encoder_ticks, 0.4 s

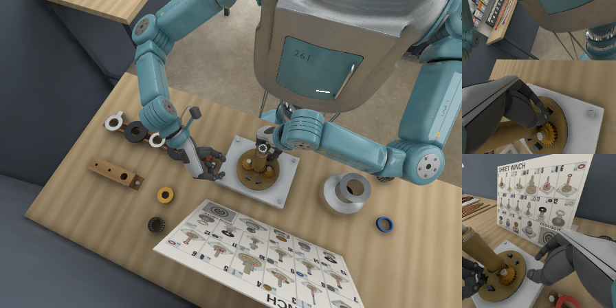R joints 50 52 -47 104 89 -58 35, 475 -146 98, -37 62 -69, 93 31 -21, 13, tips 15 27 124, 16 67 125, 6 44 74. L joints 64 12 -66 106 67 -88 -40, 381 -36 73, 27 13 -95, 45 86 25, 5, tips 15 -32 125, 15 -62 125, 6 -44 71. Torso joints 297. Base. Camera 643 -20 725, -32 -17 -93, -39 92 -4
2616,2638,1513,3227,3062,1392,2446,13,15,27,124,16,67,125,6,44,74,2772,2184,1295,3257,2811,1043,1595,5,15,-32,125,15,-62,125,6,-44,71,297,0,0,2048

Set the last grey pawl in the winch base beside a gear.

2616,2638,1514,3227,3062,1392,2446,14,15,27,124,15,66,125,6,44,74,2770,2185,1295,3251,2814,1046,1587,0,15,-35,124,16,-59,125,6,-44,71,297,0,0,2048
